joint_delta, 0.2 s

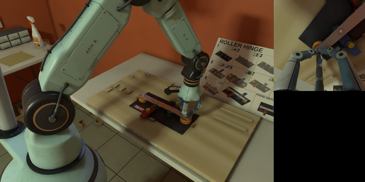R joints 22 33 105 5 36 -38, 436 -186 76, 0 1 -100, 98 21 0, 15, tips 0 -15 147, 14 9 147, -13 7 147. Torso joints 279. Base. Camera -188 -453 650, 62 54 -57, 64 -77 -4

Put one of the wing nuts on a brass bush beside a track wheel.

R494494502490497510512t500490500i509505500m491506500 B500500500
